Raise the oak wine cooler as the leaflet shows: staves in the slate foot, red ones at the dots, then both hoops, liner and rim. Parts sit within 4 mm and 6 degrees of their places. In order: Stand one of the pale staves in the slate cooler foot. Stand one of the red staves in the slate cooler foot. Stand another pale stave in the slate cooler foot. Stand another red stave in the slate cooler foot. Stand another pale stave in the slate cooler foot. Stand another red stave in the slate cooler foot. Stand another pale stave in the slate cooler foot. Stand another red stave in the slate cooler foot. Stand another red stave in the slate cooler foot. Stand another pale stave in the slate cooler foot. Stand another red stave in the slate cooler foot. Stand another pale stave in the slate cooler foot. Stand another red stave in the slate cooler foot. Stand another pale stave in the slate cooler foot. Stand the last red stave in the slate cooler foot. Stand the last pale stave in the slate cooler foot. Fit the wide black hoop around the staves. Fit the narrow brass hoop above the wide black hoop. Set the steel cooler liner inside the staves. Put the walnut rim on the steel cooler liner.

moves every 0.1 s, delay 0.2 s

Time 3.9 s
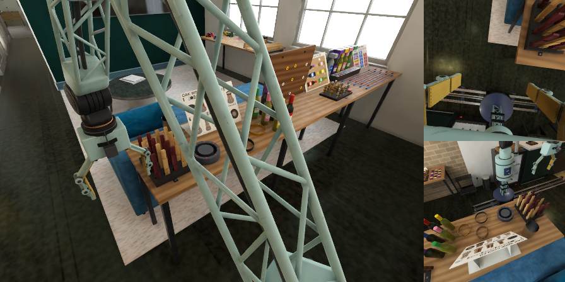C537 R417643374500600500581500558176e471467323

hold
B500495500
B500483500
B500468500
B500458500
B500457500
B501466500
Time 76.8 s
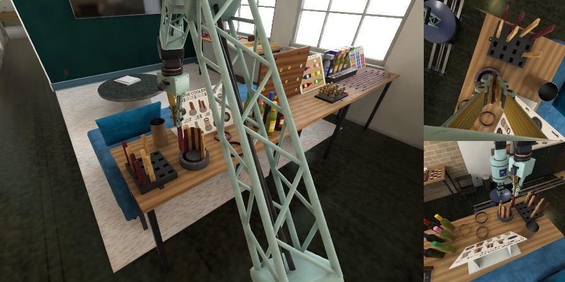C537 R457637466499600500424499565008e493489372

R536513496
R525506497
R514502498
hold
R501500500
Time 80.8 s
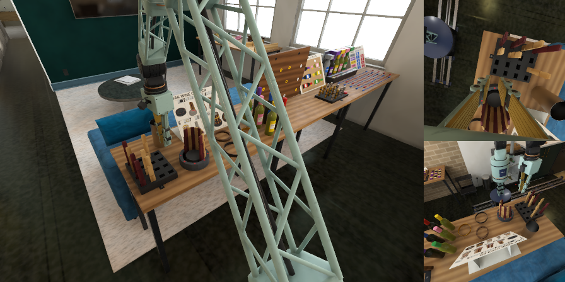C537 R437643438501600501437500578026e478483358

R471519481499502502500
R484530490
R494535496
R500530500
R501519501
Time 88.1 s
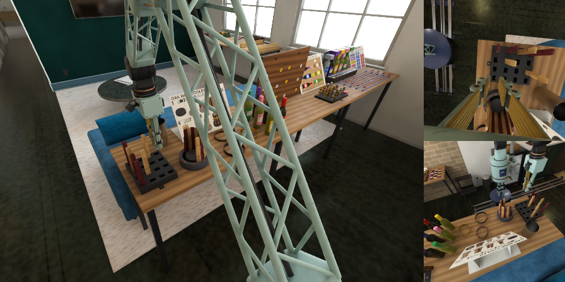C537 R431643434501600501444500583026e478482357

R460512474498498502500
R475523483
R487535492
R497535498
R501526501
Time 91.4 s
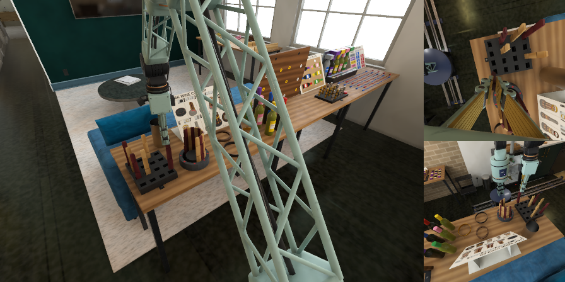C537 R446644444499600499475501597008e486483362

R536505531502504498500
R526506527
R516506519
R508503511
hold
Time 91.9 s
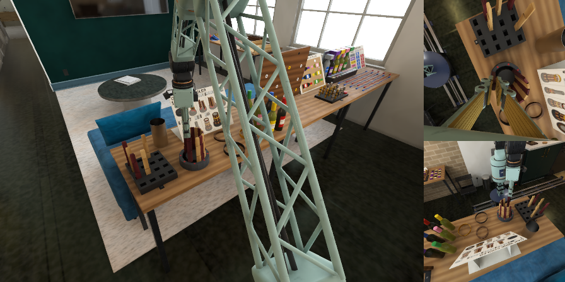C537 R467646460499600499490501599008e496488372

R500500500
hold
hold
R502504500
R504509500
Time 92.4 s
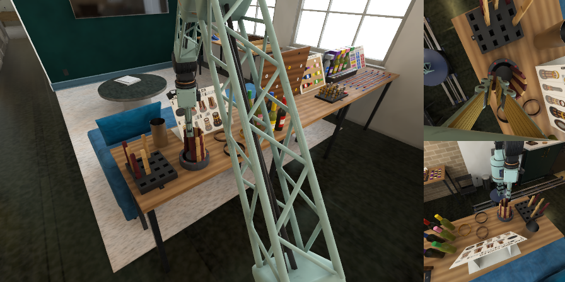C537 R469647462501600501489499599008e497489374

R503514500
R501516500
R500516500
R500516500
R500513500
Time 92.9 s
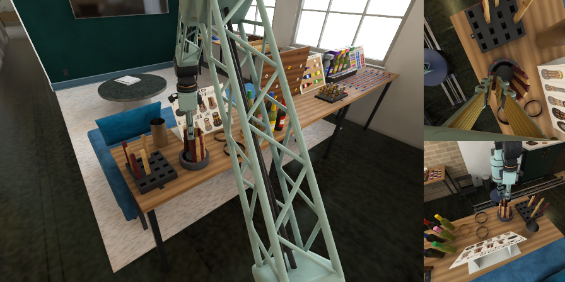C537 R470653462500600500489500599008e497492377

R500511500
R500506500
hold
hold
R500501500500500500517
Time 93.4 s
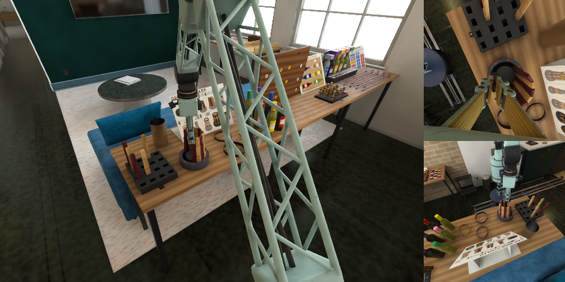C537 R470658462501600500489500599008e496494379

hold
hold
hold
hold
hold
R500496500
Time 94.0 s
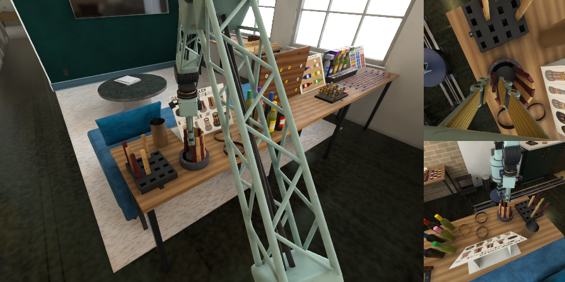C537 R470658462501600500489500599026e496494379

R500489500
R498477500
R496466500
R486466502500499500500
R473477504499497500500
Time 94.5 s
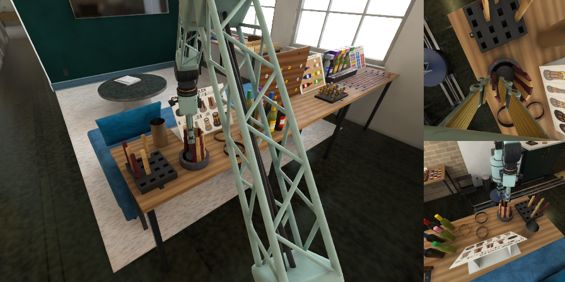C537 R470654462501600500489500599026e496492377

R457492506499493500500
R445498508499488500500
R437500508500484500500
R435502509500482500500
R436501508501481501500
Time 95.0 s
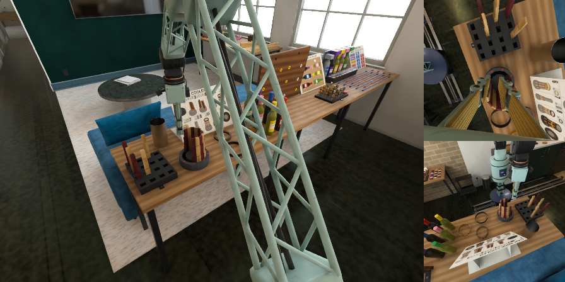C537 R450643465501600500477501597026e485494375

R436500510501481502500
R437501509501483502500
R442502508501486502500
R452507506501490502500
R464516506501494502500
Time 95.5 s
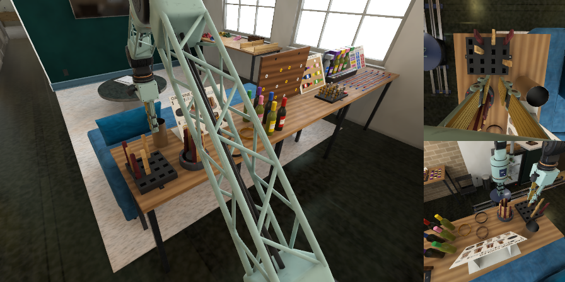C537 R421643469501600499450501586026e470505378

R477528504
R490535502
R498532500
R500523500
R501512500
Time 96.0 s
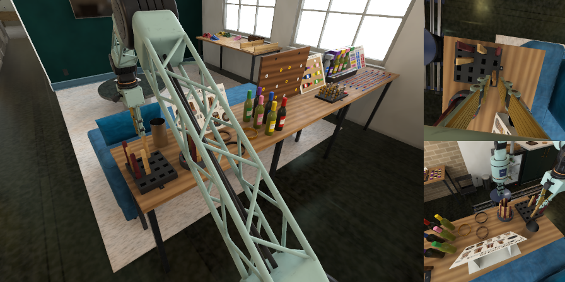C537 R404653472501600500441501581026e459517382

R501504500
hold
R500500500500500500500
hold
hold
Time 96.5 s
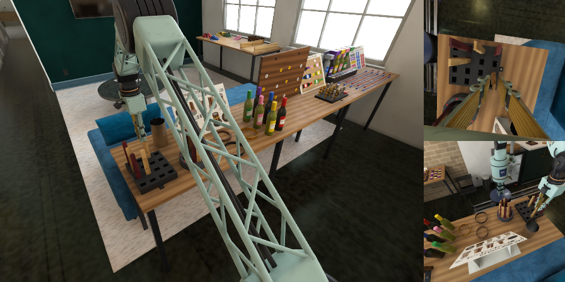C537 R404659472500600500441500581026e459519383

R500500500500500500474
hold
hold
hold
hold
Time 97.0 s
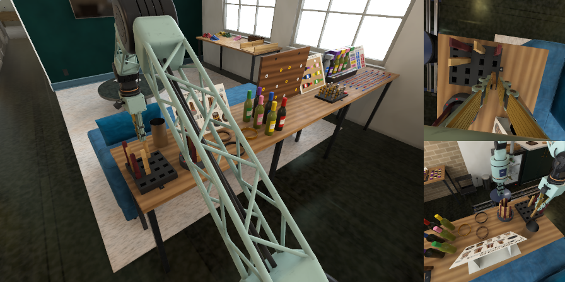C537 R404659472500600500441500581013e459519383

hold
R500495500
R500486500
R500473500
R500460500
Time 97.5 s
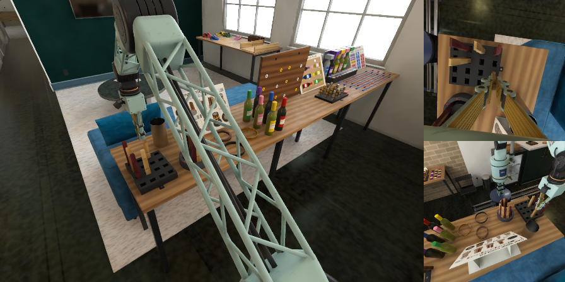C537 R404658472500600500441500581008e459519383

R507460499499502500500
R517472498499505500500
R530491497499514500500
R543499495499527499500
R553503494499538499500
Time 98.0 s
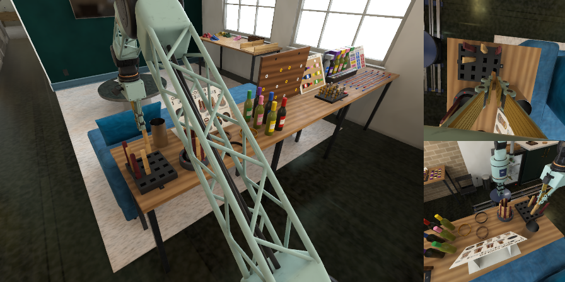C537 R409642471500600501445499584008e463510378

R557504493500544500500
R555504493499543499500
R549503494499537499500
R544504495499525498500
R544505495499512498500
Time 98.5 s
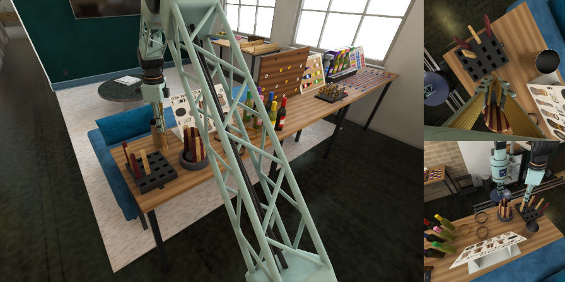C537 R435644468498600501512499599008e478499376

R546503495
R545503495
R538504496
R527503497
R515501498
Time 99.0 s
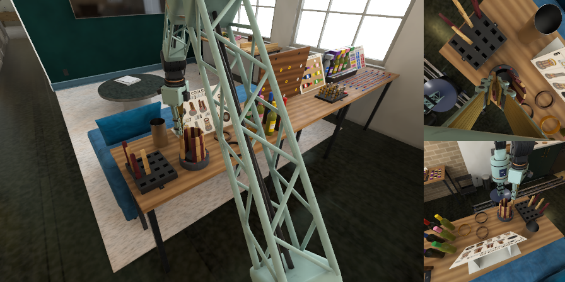C537 R458646465499600501529500596008e491492375

hold
hold
hold
R500500500
R502502500
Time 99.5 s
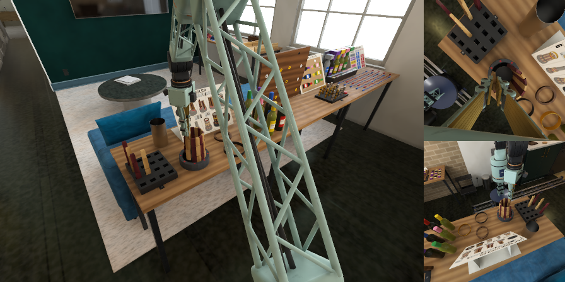C537 R464647464500600500528500596008e494491375

R505506499
R505510498
R503513499
R501515500
R500516500
